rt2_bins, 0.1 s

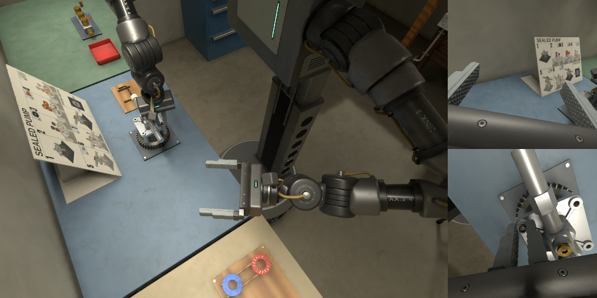R 458 -45 118, -1 0 -100, 99 -15 -1, 12. L 457 332 304, 84 -54 -7, -55 -84 -5, 110. Base. Camera 553 571 868, -26 -47 -84, -88 48 1

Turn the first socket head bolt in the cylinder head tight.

0 128 128 128 128 128 173 226 128 128 128 128 128 128 0 128 128 128
